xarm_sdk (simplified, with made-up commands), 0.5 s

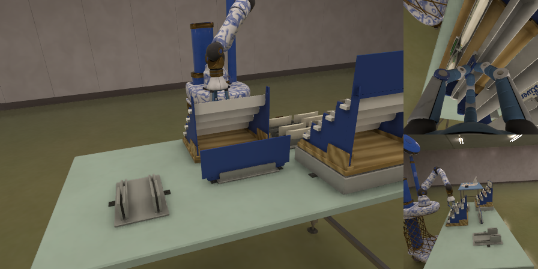R 435 -117 146, 7 0 -100, 100 -2 7, 10, tips 0 -9 146, 14 7 148, -13 7 147. Base. Camera 1552 -500 492, -90 24 -36, 28 96 -7
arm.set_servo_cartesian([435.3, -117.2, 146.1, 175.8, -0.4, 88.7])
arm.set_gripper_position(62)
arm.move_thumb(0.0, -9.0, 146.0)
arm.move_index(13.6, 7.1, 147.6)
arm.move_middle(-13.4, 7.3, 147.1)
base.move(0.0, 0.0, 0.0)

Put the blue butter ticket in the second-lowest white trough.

arm.set_servo_cartesian([443.1, -117.8, 136.4, 171.7, -1.0, 88.7])
arm.set_gripper_position(0)
arm.move_thumb(0.0, -4.9, 143.4)
arm.move_index(13.4, 3.7, 147.0)
arm.move_middle(-12.6, 3.7, 146.1)
